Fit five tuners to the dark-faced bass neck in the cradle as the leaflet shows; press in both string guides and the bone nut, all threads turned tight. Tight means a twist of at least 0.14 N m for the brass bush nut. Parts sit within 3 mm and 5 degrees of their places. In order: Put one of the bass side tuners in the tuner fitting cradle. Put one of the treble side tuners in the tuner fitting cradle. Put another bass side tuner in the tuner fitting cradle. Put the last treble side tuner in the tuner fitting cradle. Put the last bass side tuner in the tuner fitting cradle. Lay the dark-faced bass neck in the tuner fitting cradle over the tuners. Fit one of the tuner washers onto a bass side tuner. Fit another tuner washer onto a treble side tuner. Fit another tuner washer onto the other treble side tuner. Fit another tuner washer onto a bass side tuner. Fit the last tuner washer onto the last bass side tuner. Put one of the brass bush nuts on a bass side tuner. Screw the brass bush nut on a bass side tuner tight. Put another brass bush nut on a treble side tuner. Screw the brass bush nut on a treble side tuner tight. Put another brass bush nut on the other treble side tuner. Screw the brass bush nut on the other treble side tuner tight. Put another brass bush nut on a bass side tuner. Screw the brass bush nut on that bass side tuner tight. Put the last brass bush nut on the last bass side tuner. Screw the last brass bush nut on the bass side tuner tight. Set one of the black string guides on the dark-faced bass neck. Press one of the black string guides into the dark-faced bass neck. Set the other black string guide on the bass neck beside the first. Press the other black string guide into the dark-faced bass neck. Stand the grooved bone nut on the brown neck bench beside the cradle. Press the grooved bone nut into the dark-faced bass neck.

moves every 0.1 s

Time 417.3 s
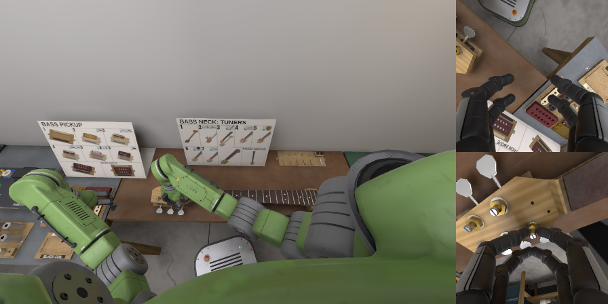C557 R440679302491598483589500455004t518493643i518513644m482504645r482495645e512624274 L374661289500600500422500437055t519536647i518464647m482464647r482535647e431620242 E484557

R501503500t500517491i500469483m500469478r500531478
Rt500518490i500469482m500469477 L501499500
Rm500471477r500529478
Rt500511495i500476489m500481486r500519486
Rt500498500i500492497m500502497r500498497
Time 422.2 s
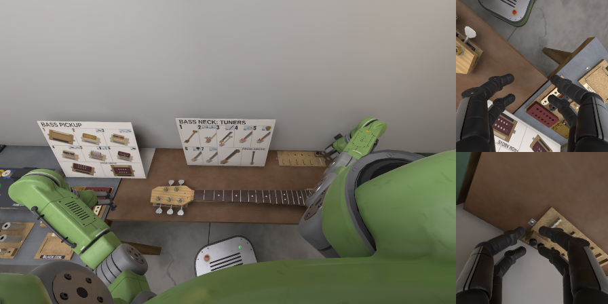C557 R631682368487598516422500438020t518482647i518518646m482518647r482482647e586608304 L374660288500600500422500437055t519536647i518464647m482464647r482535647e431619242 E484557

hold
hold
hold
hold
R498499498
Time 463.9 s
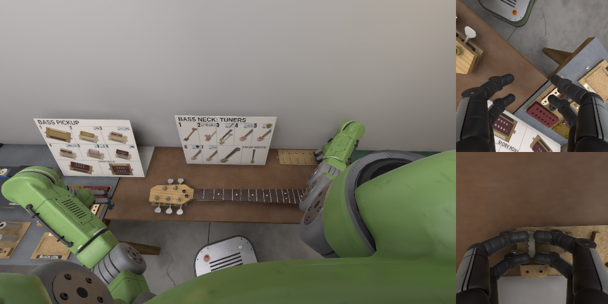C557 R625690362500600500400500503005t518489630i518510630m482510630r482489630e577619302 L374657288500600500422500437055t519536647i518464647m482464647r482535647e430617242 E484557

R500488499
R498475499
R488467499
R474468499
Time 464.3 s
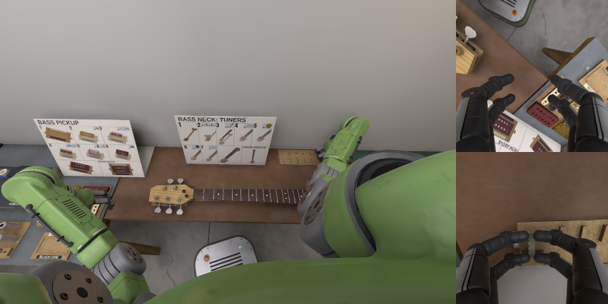C557 R624684361500600500400500503005t518489630i518510630m482510630r482489630e575620300 L374657288500600500422500437055t519536647i518464647m482464647r482535647e430617242 E484557

R460479499
R452493499
R457508499
R469516499
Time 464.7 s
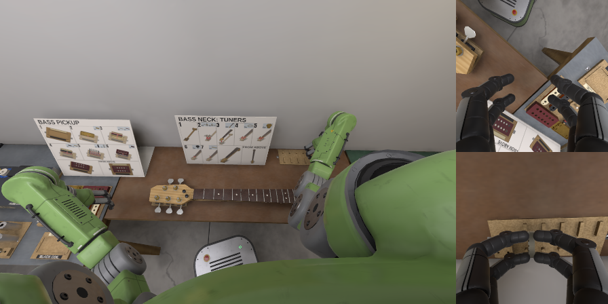C557 R608677362501600501400501503005t518489630i518510630m482510630r482489630e565625296 L374657288500600500422500437055t519536647i518464647m482464647r482535647e431617242 E484557

R483521499
R493520499
R499512499
hold
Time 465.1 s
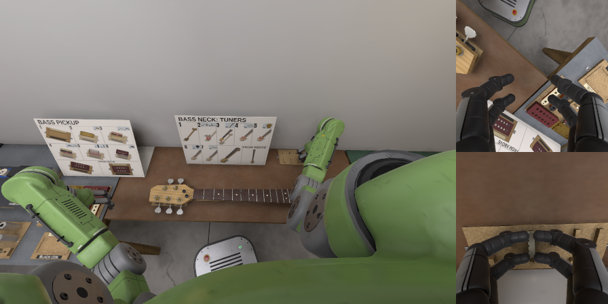C557 R602686361500600500400500503005t518489630i518510630m482510630r482489630e563628295 L374657288500600500422500437055t519536647i518464647m482464647r482535647e430617242 E484557

hold
hold
R499501499
R500504499
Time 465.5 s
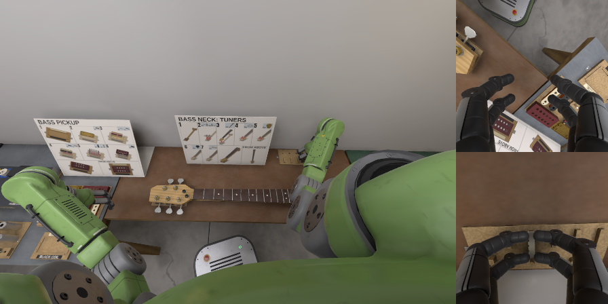C557 R602686361500600500400500503005t518489630i518510630m482510630r482489630e563628295 L374657288500600500422500437055t519536647i518464647m482464647r482535647e431617242 E484557

R500504499
R500503498
hold
Rt500501500i500497499m500497499r500504498
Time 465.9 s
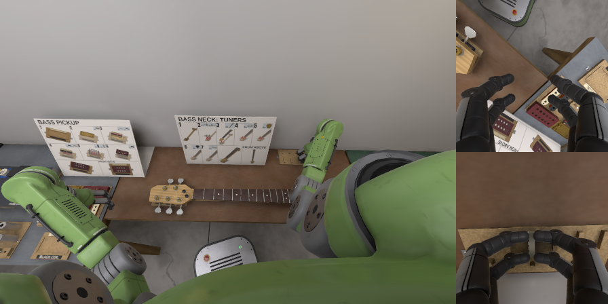C557 R602688361500600500400500503005t518489630i518510630m482510630r482489630e563628294 L374657288500600500422500437055t519536647i518464647m482464647r482535647e430617242 E484557

R500500499i500499500m500499500r500501500
Rt500499500i500501500m500501500r500499500
R499499499t500498500i500502500m500502500r500498500
Rt500497500i500503500m500503500r500497500
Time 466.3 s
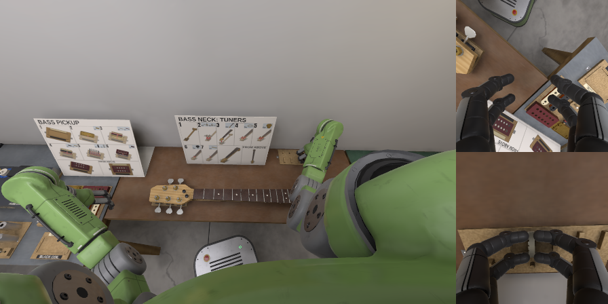C557 R602688361500600500400500503005t518489630i518510630m482510630r482489630e563628294 L374657288500600500422500437055t519536647i518464647m482464647r482535647e431617242 E484557

Rt500495500i500506500m500506500r500495500
Ri500506500
Rm500504500
hold
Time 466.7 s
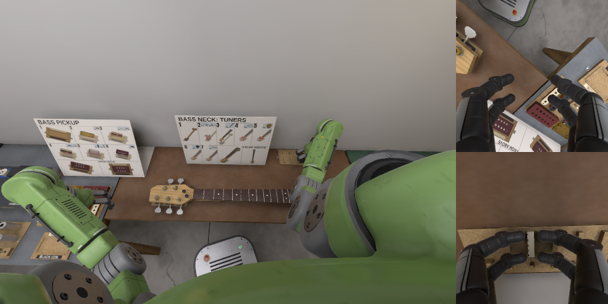C557 R602688361500600500400500503017t518484630i518516631m482516630r482484630e563628294 L374657288500600500422500437055t519536647i518464647m482464647r482535647e431617242 E484557

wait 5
R500499499
R500495499
R500491499
R500486499
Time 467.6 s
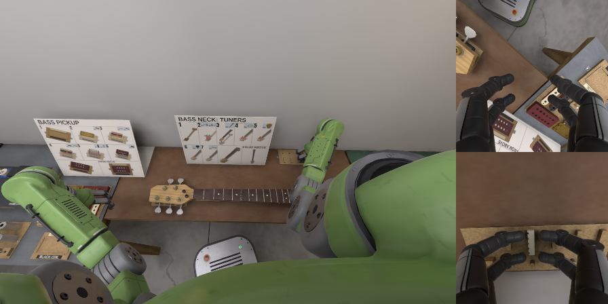C557 R602686361500600500400500503018t518483630i518517631m482517631r482483630e563628294 L374657288500600500422500437055t519536647i518464647m482464647r482535647e431617242 E484557

R500483499
R500487499
R499495499
hold
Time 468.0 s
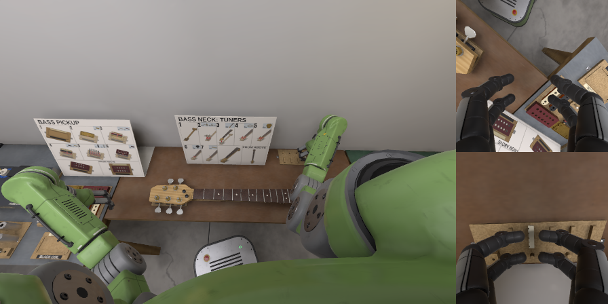C557 R602682361500600500400500503018t518483630i518517631m482517631r482483630e563627295 L374657288500600500422500437055t519536647i518464647m482464647r482535647e431617242 E484557

hold
hold
hold
R500493499
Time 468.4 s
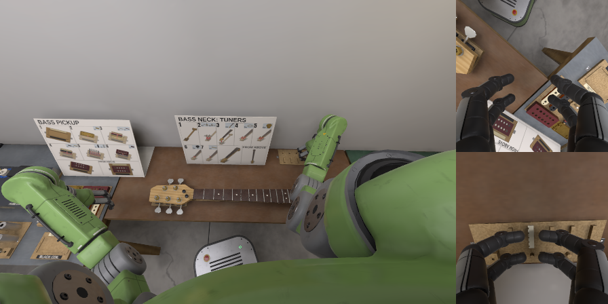C557 R602682361500600500400500503018t518483630i518517631m482517631r482483630e563627295 L374657288500600500422500437055t519536647i518464647m482464647r482535647e430617242 E484557

R500488499
hold
hold
R500500499
R500500499
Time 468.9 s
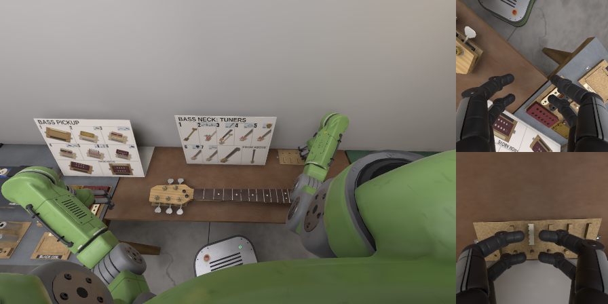C557 R602679361500600500400500503018t518483630i518517631m482517631r482483630e563627295 L374657288500600500422500437055t519536647i518464647m482464647r482535647e431617242 E484557

hold
hold
Rt500498502i500502502m500502502r500497502
Rt500487511i500514511m500514511r500486511
Rt500468518i500535518m500535518r500465518
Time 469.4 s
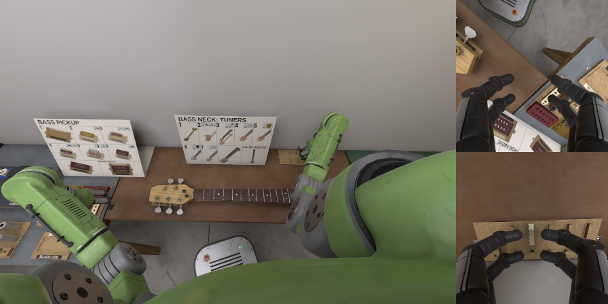C557 R602679361500600500400500503025t518480634i518521634m482520634r482480634e563627295 L374657288500600500422500437055t519536647i518464647m482464647r482535647e431617242 E484557

Rt500455514i500544514m500545514r500456514
Rt500461505i500539505m500539505r500461505
Rt500473498i500526498m500526498r500474498
Rt500487498r500486498
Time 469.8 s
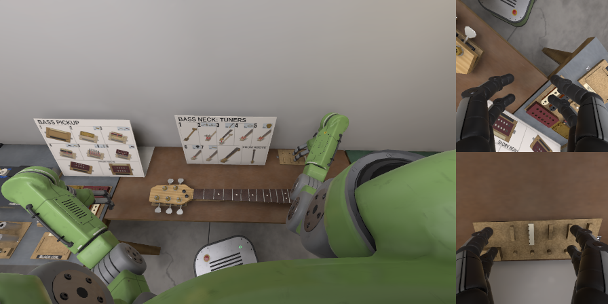C557 R602679361500600500400500503120t518431647i518568648m482568648r482432648e563627295 L374657288500600500422500437055t519536647i518464647m482464647r482535647e431617242 E484557

Ri500506499
Rt500499500
Rm500501500
R500499499500497500500t500511500i500494500m500494500r500506500
R501499499500492500500t500513500i500488500m500488500r500512500
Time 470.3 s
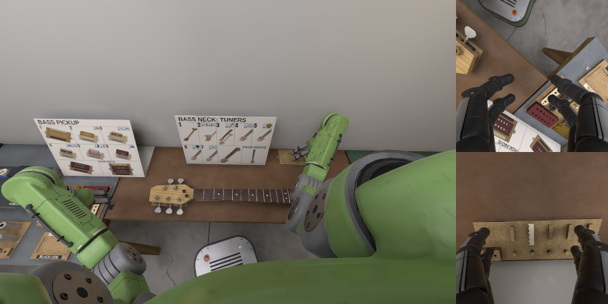C557 R602679361500600500400500501126t518429647i518573647m482572647r482427647e563627295 L374657288500600500422500437055t519536647i518464647m482464647r482535647e431617242 E484557

R502498499500489500500t500511500i500489500m500488500r500512500
R503498499500488500500t500507500i500489500m500489500r500511500
R503498499500486500500t500506500i500489500m500488500r500511500
R503498498500483500500t500505500i500489500m500488500r500511500
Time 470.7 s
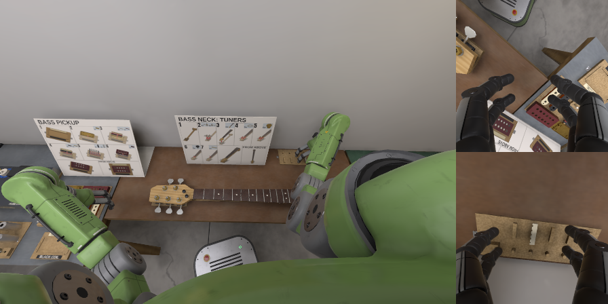C557 R603679361500600500401500486102t518441647i518559647m482559647r482441647e564626295 L374657288500600500422500437055t519536647i518464647m482464647r482535647e431617242 E484557

R503497498500480500500t500505500i500489500m500488500r500511500
R503497499500479500500t500506500i500489500m500488500r500511500
R503497499501478500500t500507500i500489500m500488500r500511500
R502498499501477500500t500508500i500489500m500489500r500511500
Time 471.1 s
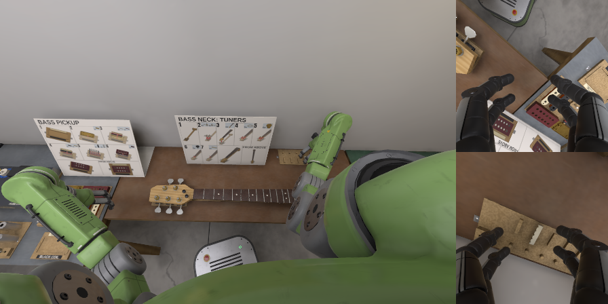C557 R604678361500600500411500454079t518449647i518544647m482542647r482456647e565625296 L374657288500600500422500437055t519536647i518464647m482464647r482535647e431617242 E484557

R502499498500477500500t500509500i500490500m500495500r500510500
R502498499500477500500t500509500i500495500m500496500r500505500
R502498499500477500500t500509500i500497500r500503500
R502498499500477500500t500500499i500497500m500497500r500503500
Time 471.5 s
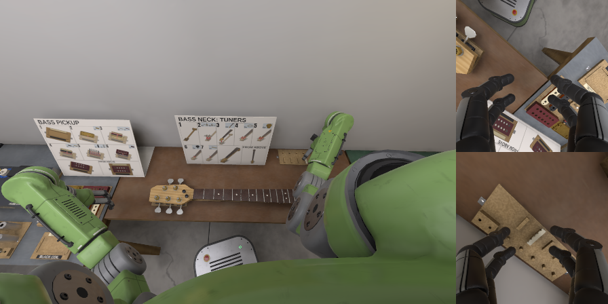C557 R605678361500600500429500430061t518459647i518536647m482536647r482464647e565624296 L374657288500600500422500437055t519536647i518464647m482464647r482535647e431617242 E484557

R502498499500476500500t500503499i500491498m500491498r500509498
R502498499500476499500t500504500i500499500m500499500r500501500
R502498499501478499500t500505500i500496499m500496499r500504499
R501498499501479500500i500504501m500504501r500496501
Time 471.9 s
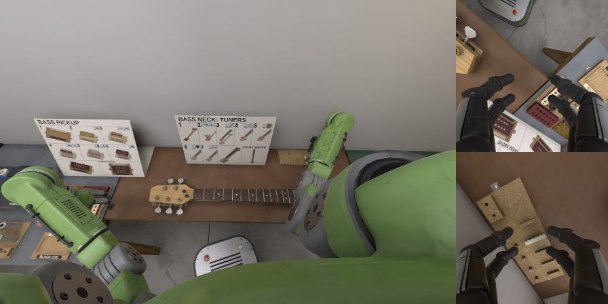C557 R606677361500600500461500408051t518465646i518532646m482531646r482468646e565623296 L374657288500600500422500437055t519536647i518464647m482464647r482535647e430617242 E484557

R501498498500480500500t500501500i500503500
R501499498500481500500
R501500499500484500500
R500503499500489500500
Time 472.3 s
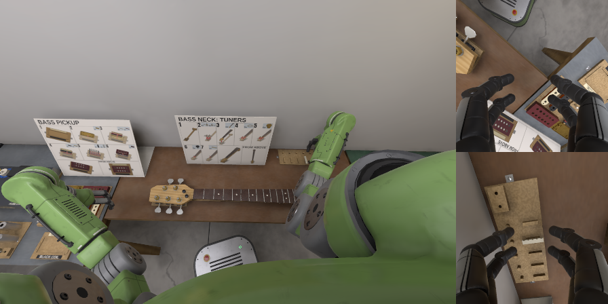C557 R607677361500600500488500401053t518465646i518534647m482534647r482466647e566623296 L374657288500600500422500437055t519536647i518464647m482464647r482535647e431617242 E484557

R500505499500493500500
R500505499500494500500
R500503499500495500500
hold
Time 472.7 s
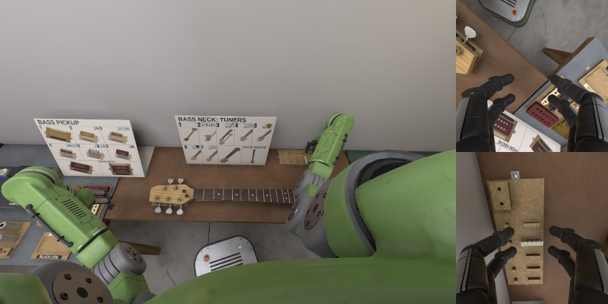C557 R607680361500600500497500400053t518465646i518534646m482534647r482466647e566623296 L374657288500600500422500437055t519536647i518464647m482464647r482535647e430617242 E484557

R500500499
hold
hold
R500502499
R500506499
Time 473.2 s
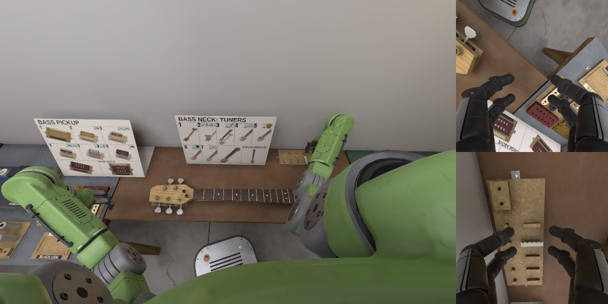C557 R607680361500600500498500400053t518465646i518534646m482534647r482466647e566623296 L374657288500600500422500437055t519536647i518464647m482464647r482535647e431617242 E484557

R500508499
R500509499
R499508499
R499507498
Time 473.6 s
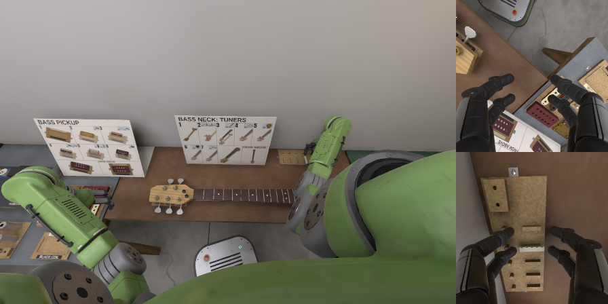C557 R607684361500600500498500400053t518465646i518534646m482534647r482466647e566624296 L374657288500600500422500437055t519536647i518464647m482464647r482535647e430617242 E484557

R500504499
R500503499
hold
hold
